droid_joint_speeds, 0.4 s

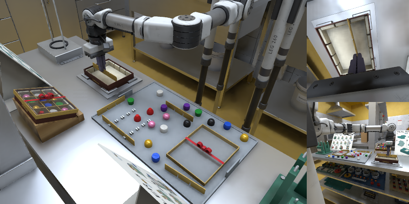R joints -6 91 92 89 89 89 11, 681 -347 62, 0 1 -100, 100 -7 0, 1. Torso joints 615. Camera 1209 397 604, -59 -50 -63, -66 75 1

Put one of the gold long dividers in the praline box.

[0.00, -0.06, 0.06, 0.00, 0.05, -0.06, 0.00, 1.00, 0.000]
